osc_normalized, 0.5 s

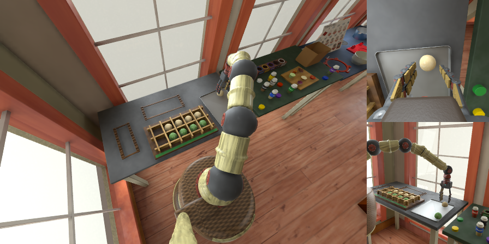R 659 -462 873, 0 1 -100, 4 -100 -1, 68. Base. Camera 41 159 1730, 46 -20 -87, -39 -92 0

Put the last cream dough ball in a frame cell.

[0.000, -0.001, -0.190, -0.012, 0.001, 0.000, 0.24, 0.000, 0.000, 0.000]
